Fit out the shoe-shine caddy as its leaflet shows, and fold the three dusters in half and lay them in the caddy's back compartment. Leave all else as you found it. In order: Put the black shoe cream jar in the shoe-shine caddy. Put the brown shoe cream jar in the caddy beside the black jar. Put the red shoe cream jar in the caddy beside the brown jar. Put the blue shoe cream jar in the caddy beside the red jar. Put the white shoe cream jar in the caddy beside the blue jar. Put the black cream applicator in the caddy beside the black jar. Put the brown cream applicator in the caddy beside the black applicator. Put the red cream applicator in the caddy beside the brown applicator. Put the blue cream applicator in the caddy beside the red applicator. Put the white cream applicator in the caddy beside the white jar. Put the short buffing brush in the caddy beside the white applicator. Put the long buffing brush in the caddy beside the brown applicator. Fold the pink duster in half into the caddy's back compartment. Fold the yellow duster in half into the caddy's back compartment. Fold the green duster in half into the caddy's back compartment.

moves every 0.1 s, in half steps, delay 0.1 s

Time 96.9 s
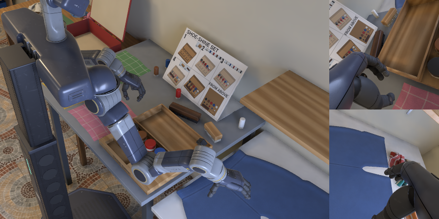C542 R564767445500600500598500518096t515488623i521606624m504606625r487607622l472604602e496768470 L477789591500600500400500498034t515478624i523429625m506429625r490460566l478461559e393770633

L526500592502480498500
L526500592500480498500e490484515
L524498592500480500500
L524498594500482500500
L526500592500482498500
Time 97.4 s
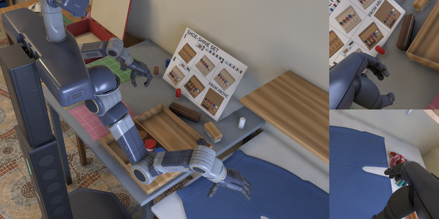C542 R564767445500600500598500518096t515488623i521606624m504606625r487607622l472604602e496768470 L484789616500600500402500480034t515478624i523429625m506429625r490460566l478461559e390766637

L526500592500480500500
L524500592502480500500e514482519
L524498594502480500500e514478521
L526498592500480498500e518480518
L526500592500480498500e522480518
